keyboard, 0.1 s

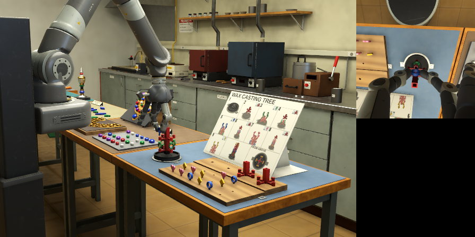R -71 355 1677, 3 100 -5, -55 6 83, 19, tips 0 -22 175, 30 119 162, 0 20 177, -30 116 165. Base. Camera 480, 0 19 98, 100 -1 0

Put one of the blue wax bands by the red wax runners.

> f2 x3
